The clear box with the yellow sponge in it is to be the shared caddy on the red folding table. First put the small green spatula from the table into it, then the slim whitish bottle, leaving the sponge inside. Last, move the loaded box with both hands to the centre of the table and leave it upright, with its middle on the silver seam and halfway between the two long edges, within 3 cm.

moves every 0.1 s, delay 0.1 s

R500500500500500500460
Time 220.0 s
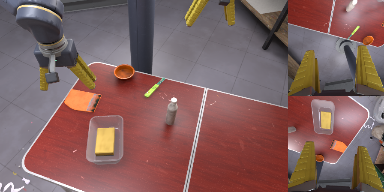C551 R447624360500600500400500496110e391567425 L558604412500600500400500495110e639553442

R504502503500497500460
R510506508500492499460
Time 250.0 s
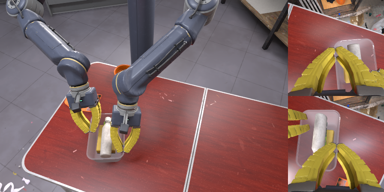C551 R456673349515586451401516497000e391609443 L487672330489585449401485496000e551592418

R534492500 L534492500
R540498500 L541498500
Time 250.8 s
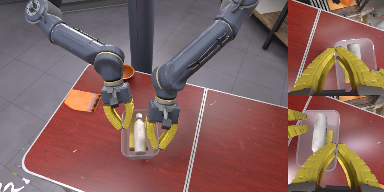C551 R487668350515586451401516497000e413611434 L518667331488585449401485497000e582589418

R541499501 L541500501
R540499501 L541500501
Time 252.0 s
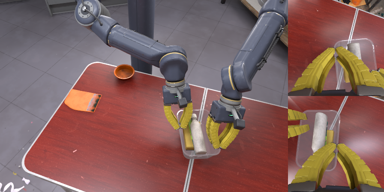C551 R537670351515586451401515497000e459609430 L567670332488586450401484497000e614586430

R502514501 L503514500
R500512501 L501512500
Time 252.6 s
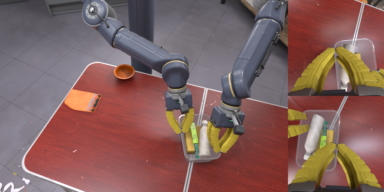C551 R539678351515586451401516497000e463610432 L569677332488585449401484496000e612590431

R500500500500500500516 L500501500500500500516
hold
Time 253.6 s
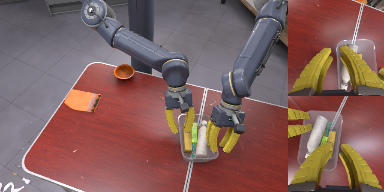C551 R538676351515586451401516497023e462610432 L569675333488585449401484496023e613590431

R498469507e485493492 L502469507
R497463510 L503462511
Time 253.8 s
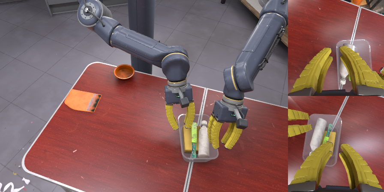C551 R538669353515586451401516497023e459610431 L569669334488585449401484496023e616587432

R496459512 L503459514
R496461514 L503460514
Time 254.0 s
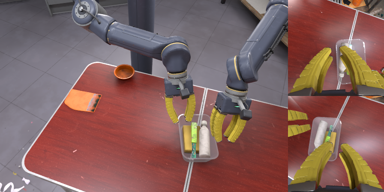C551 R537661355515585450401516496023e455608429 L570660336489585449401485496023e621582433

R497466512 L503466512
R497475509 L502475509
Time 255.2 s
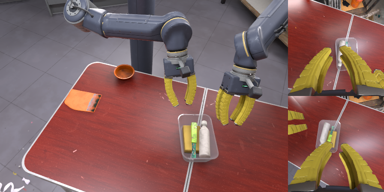C551 R536646360515586451401516497023e449605427 L571646342488585449401484496023e630572437

hold
hold
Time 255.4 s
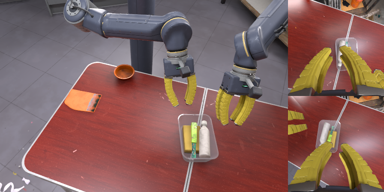C551 R536646360515586451401516497023e449605427 L571646342488585449401484496023e630572437

done
